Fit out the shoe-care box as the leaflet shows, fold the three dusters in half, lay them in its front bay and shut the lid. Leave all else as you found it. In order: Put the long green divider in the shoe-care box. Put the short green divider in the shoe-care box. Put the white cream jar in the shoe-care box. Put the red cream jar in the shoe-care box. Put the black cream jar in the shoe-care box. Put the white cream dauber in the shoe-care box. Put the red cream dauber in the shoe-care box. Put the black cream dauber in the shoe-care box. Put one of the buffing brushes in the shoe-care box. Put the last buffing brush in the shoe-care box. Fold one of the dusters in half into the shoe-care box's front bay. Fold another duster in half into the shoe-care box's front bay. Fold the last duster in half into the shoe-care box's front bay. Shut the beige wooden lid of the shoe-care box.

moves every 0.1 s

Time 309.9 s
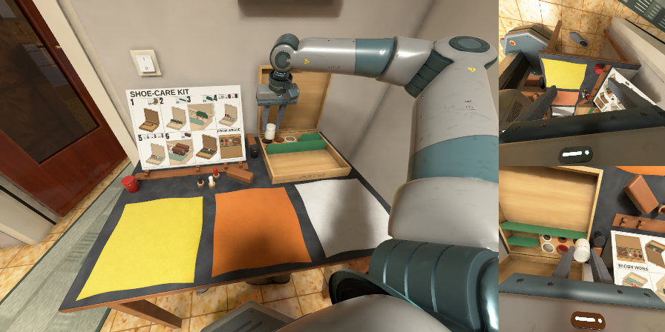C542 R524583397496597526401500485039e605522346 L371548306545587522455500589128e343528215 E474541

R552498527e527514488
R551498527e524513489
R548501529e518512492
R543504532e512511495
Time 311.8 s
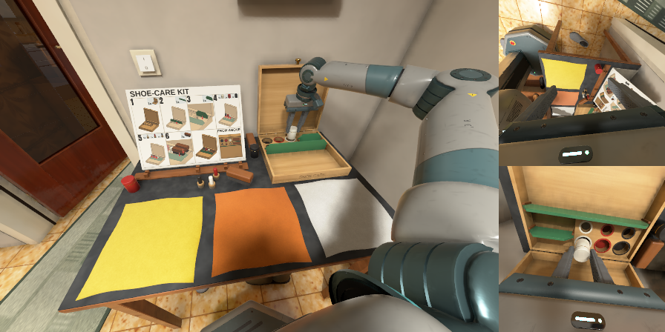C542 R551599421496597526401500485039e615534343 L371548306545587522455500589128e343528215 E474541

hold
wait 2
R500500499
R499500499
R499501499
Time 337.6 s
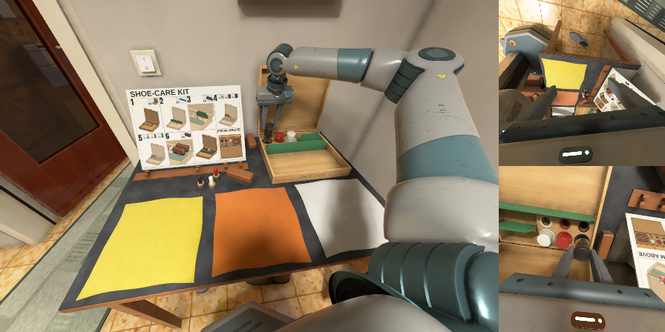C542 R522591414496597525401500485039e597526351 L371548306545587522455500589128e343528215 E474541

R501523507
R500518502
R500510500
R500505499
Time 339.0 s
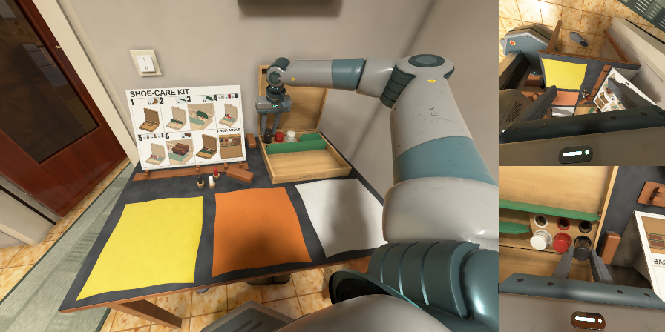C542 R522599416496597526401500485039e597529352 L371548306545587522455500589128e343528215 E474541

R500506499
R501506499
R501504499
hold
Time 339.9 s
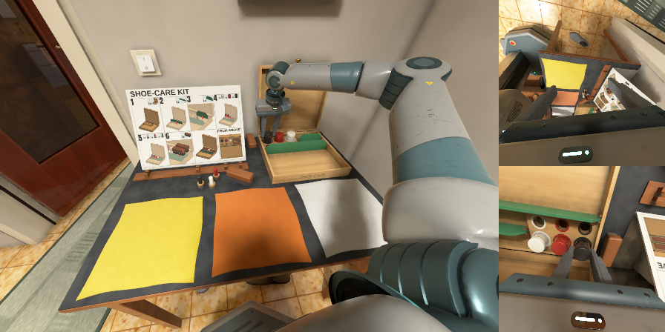C542 R522602416496597526401500485039e596530353 L371548306545587522455500589128e343528215 E474541

R501505499
R501506499
R501506499
R500504499
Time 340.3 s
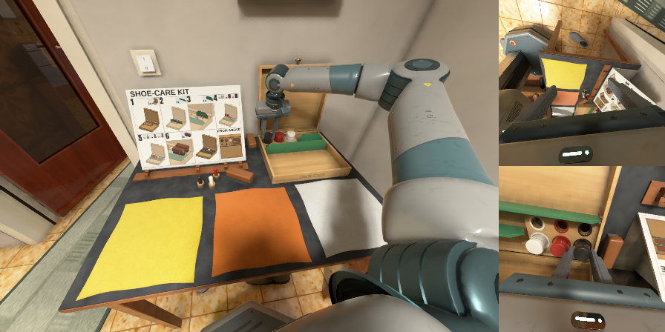C542 R522604416496597526401500485039e597531353 L371548306545587522455500589128e343528215 E474541

R500503499
hold
hold
hold
R501499500500500500510
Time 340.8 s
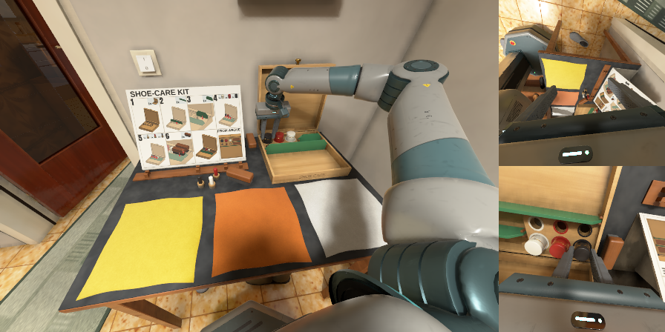C542 R522605416496597526401500485039e597531353 L371548306545587522455500589128e343528215 E474541

R501499500500500500505
hold
hold
R500498499
R500495498
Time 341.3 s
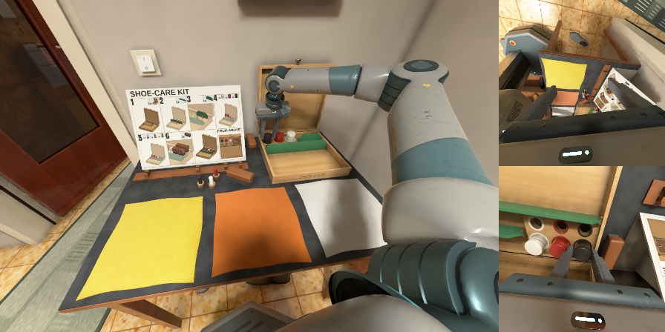C542 R522605416496597526401500485044e597531353 L371548306545587522455500589128e343528215 E474541

R501491498
R501483498
R501477498
R500477498
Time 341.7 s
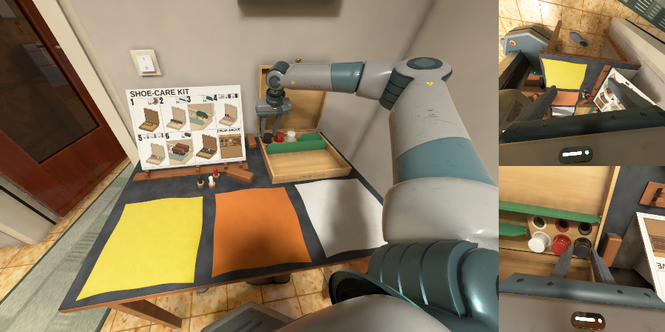C542 R522600416496597526401500485044e597530352 L372548306545587522455500589128e343528215 E474541

R500482497
hold
hold
R501498499
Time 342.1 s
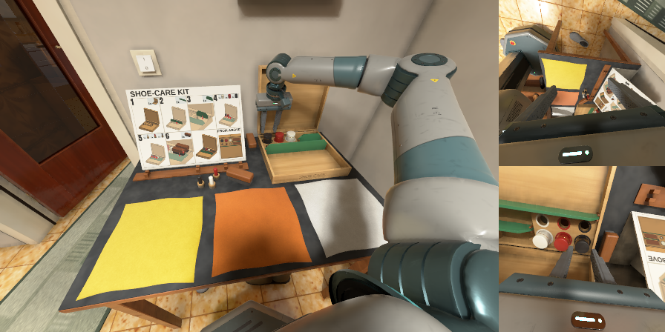C542 R522596415496597526401500485044e597528352 L371548306545587522455500589128e343528215 E474541

hold
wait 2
R500497494
R500495487500500500497e503495497
R498491475e506493495
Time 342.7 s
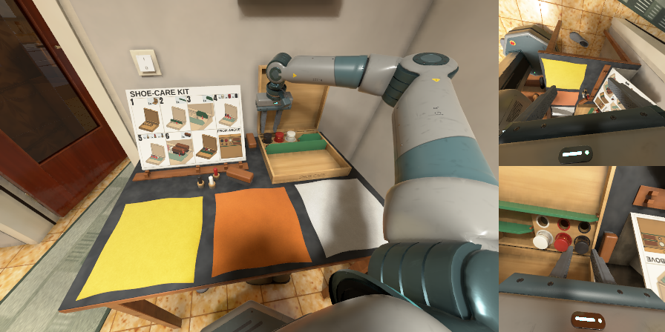C542 R522595414496596526401500485041e598528351 L371548306545587522455500589128e343528215 E474541

R496488464e509491493
R490487457499500500500e505491495
R484489455497500500496e498490498
R474492456496500500500e486489503
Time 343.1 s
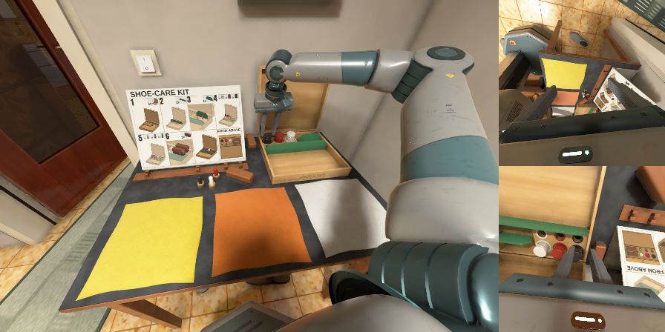C542 R519592401496597525401500485037e600525349 L371548306545587522455500589128e343528215 E474541

R467495458494500499500e476488507
R462497460493500499500e469490510
R461498461493500499497e466489510
R461498460493500499500e465489509
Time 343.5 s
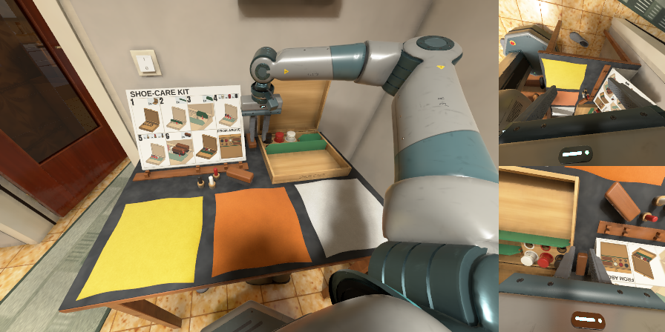C542 R508591388497598519401500485034e592520352 L371548306545587522455500589128e343528215 E474541

R461498460494500499500e463490509
R460497460493500500500e463491508
R460498460493500500496e462492508
R460498461493500500500e460492507
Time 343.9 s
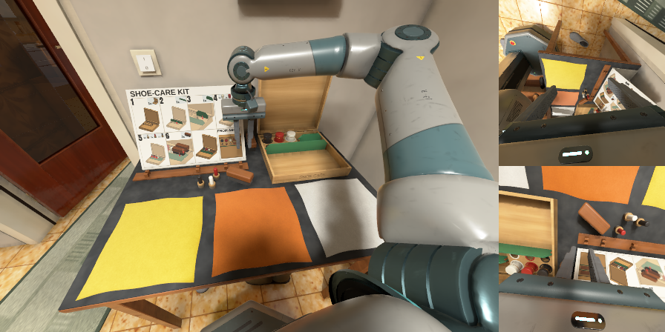C542 R494590375498599512401500486030e580517354 L371548306545587522455500589128e343528215 E474541

R461498461494499499500e459493506
R461498460494499499500e458494505
R461498460493500500500e458495504
R461501461494500500500e459496503
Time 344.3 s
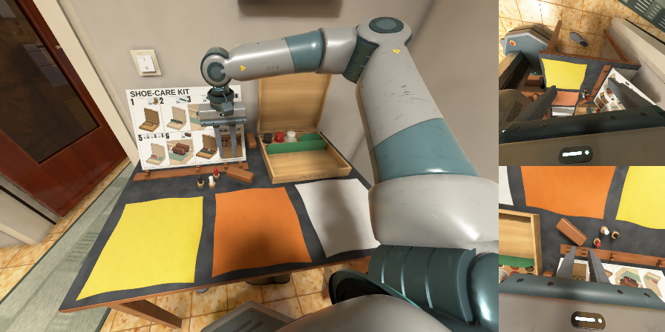C542 R481590361500600505401501485030e566514356 L372548306545587522455500589128e343528215 E474541

R464505463495500500497e460498502
R470514468
R478521475
R487523484
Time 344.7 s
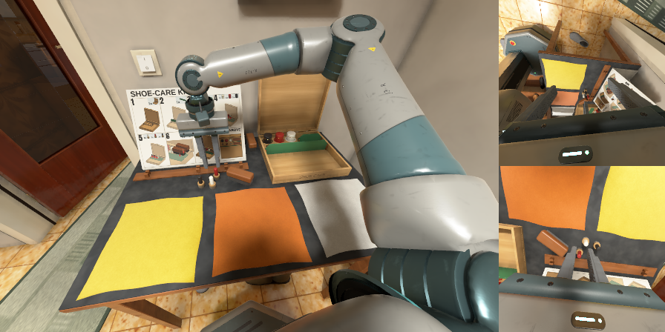C542 R470593351501600501401501485027e554514356 L372548306545587522455500589128e344528215 E474541

R494520491
hold
R501505498
R501501499
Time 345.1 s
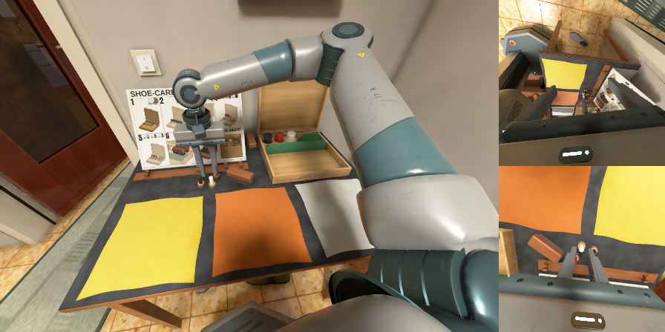C542 R468599348500600500401500485027e552516357 L372548306545587522455500589128e343528215 E474541

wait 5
R502499500
hold
hold
hold
R501502500
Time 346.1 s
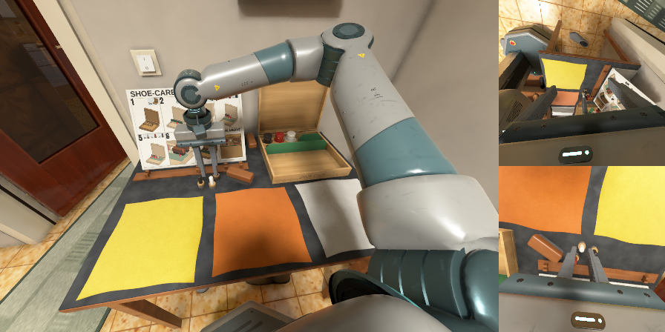C542 R468599348500600500401500485027e552516357 L372548306545587522455500589128e343528215 E474541

R501505500
R502510500
R502515500
R502518499
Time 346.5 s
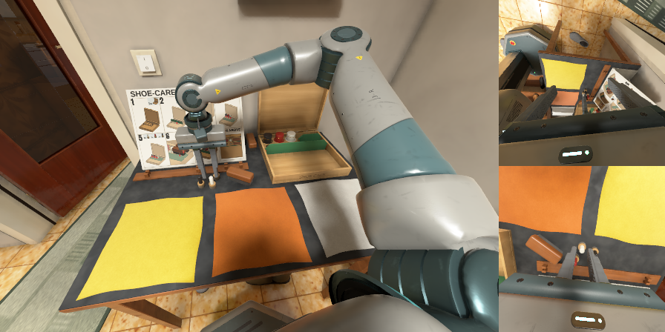C542 R469602349500600500401500485027e552518358 L372548306545587522455500589128e343528215 E474541

R501518499
R501515500
R501510500
R501506499
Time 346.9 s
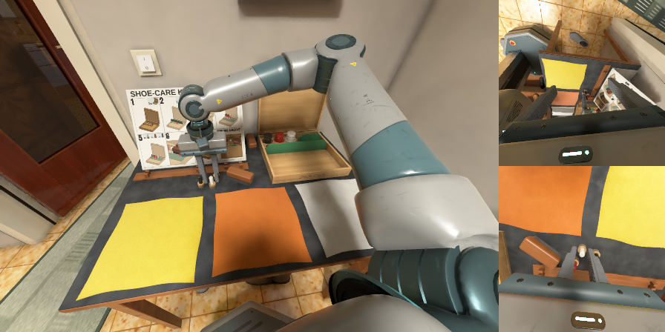C542 R469607349500600500401500485027e551521359 L372548306545587522455500589128e343528215 E474541

hold
hold
R501499500500500500480
hold
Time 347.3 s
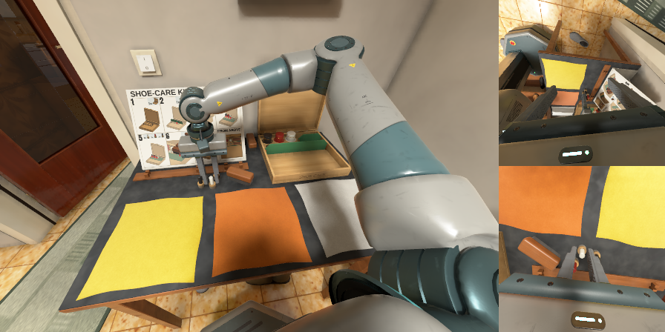C542 R469608348500600500401500485019e551522359 L372548306545587522455500589128e343528215 E474541

hold
hold
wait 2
R501493499e500494498
R502486499
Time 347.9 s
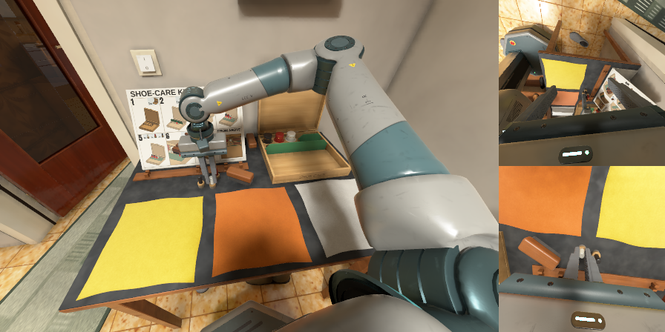C542 R469608349500600500401500485013e551521359 L372548306545587522455500589128e343528215 E474541

R502472500
R504460501
R509452504
R517452508
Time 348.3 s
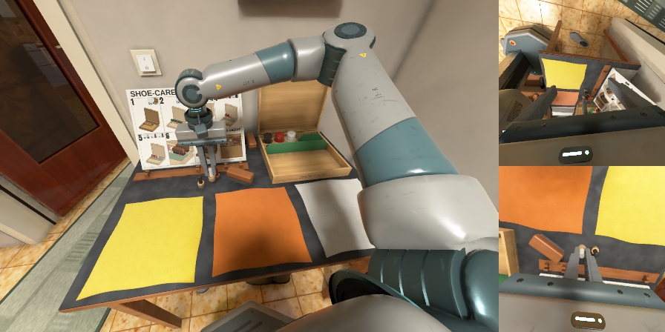C542 R470597349500600500401500485013e554515357 L372548306545587522455500589128e343528215 E474541

R528463515e529487494
R538477522e537495496
R545489528e543503497
R549496531e545508497
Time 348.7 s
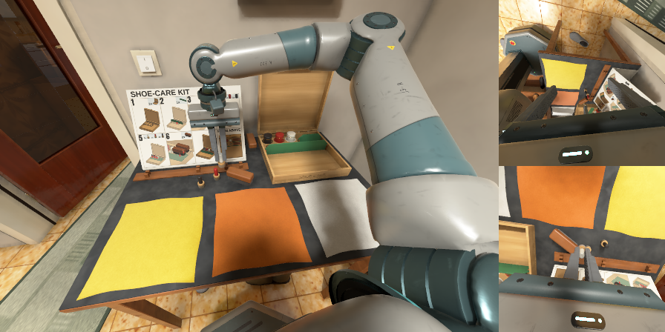C542 R480587356500600500401500485013e565513355 L372548306545587522455500589128e343528215 E474541

R550499532
R550499531
R550499531
R550499531
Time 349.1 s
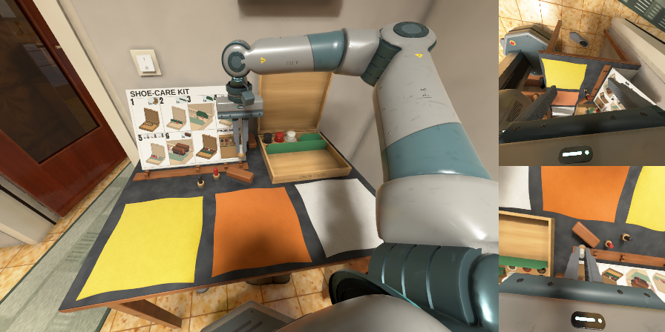C542 R496587366500600500401500485013e581516354 L371548306545587522455500589128e343528215 E474541

R551499532e538512492
R550499532e536511491
R550499532e534510490
R550499532e531513491
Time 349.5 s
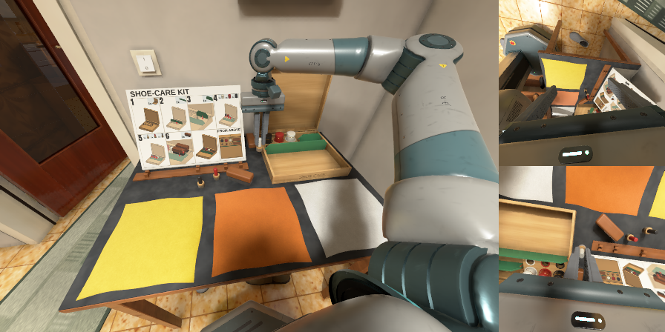C542 R513587378500600500401500485013e594521351 L371548306545587522455500589128e343528215 E474541

R550499532e529511490
R550499532
R550499531
R550499531
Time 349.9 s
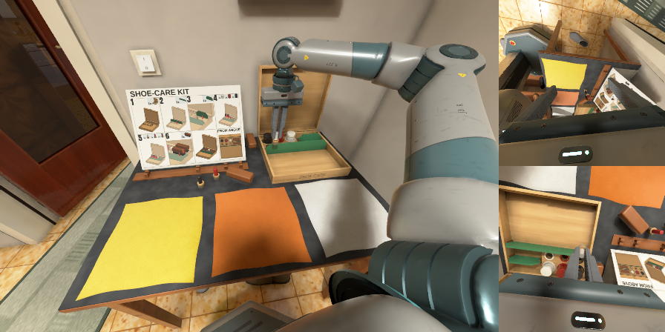C542 R529586389500600500401500485013e604525347 L371548306545587522455500589128e343528215 E474541

R550500532
R549500532e516509493
R545504534e510507496
R539510535e503506500
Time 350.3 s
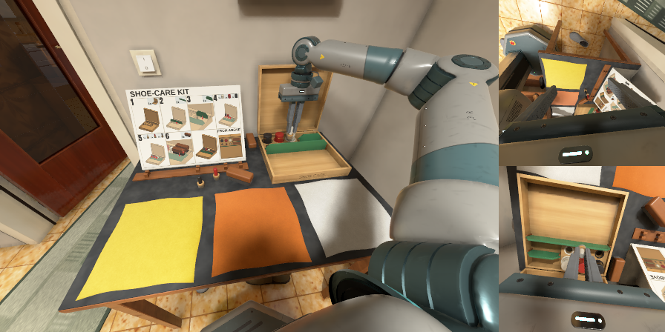C542 R545587400500600500401499485013e610528345 L371548306545587522455500589128e343528215 E474541

R527521528
R516531519
R508532509
R504525504
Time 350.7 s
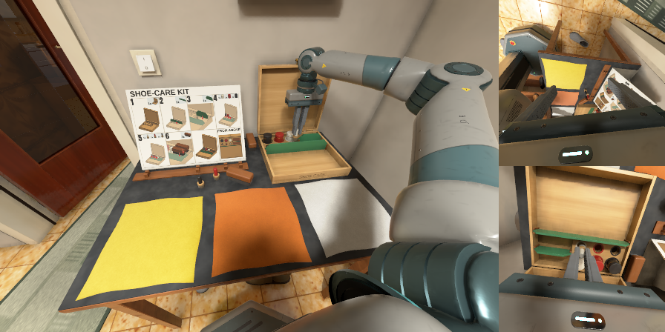C542 R552596408500600500401500485013e611532345 L371548306545587522455500589128e343528215 E474541

R501514500
hold
hold
hold
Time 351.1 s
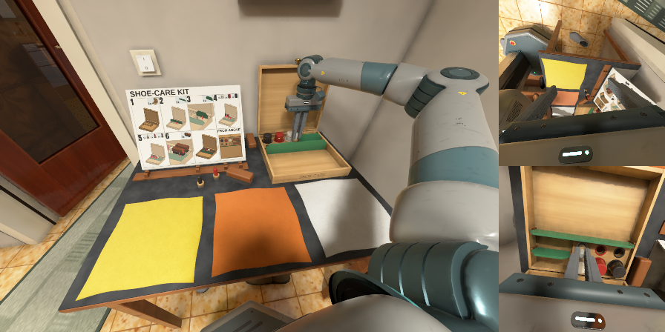C542 R552599408500600500401500485013e611534346 L371548306545587522455500589128e343528215 E474541

hold
hold
hold
R499499499
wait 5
R500500499
R500501499
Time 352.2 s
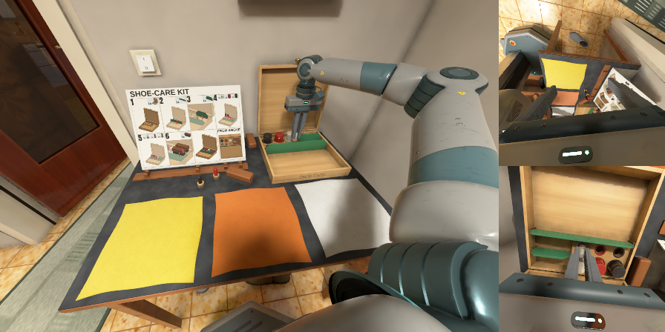C542 R552599408500600500401500485013e611534346 L371548306545587522455500589128e343528215 E474541

R500502499
R501502499
R501502499
R501504499
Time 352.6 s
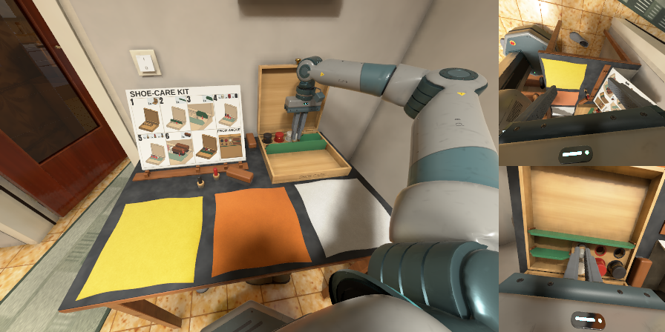C542 R552601408500600500401500485013e611534346 L371548306545587522455500589128e343528215 E474541

R500506499
R500506499
R500504499
hold
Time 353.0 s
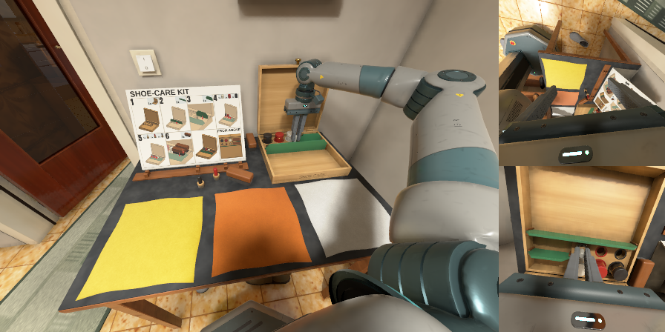C542 R552603408500600500401500485013e611535346 L371548306545587522455500589128e343528215 E474541

hold
hold
R500500499
R500501500
R500503500
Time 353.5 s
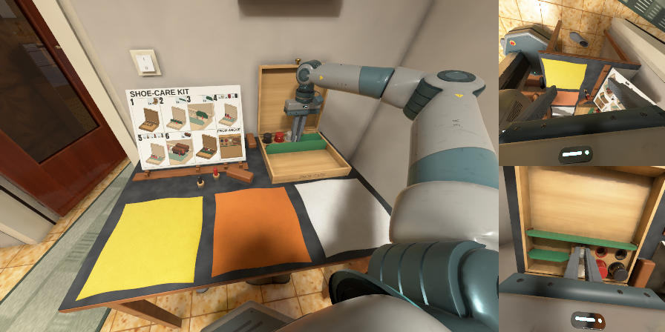C542 R552603408500600500401500485013e611535346 L371548306545587522455500589128e343528215 E474541

R500505499
R500506499
R501506499
R501504499
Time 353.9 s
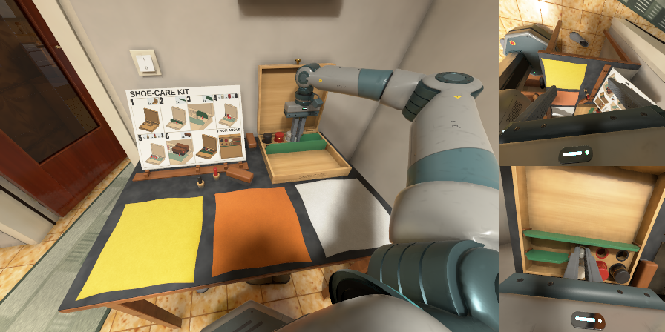C542 R552605408500600500401500485013e611536346 L371548306545587522455500589128e343528215 E474541

R500503499
R500501499
hold
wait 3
R500499499500500500514
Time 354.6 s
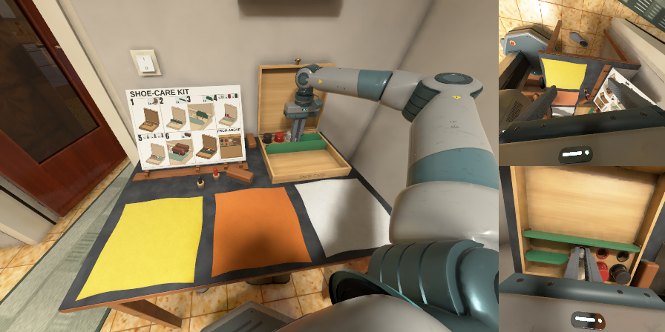C542 R552606408500600500401500485013e611536346 L371548306545587522455500589128e343528215 E474541

hold
hold
hold
R501498499
R501494499
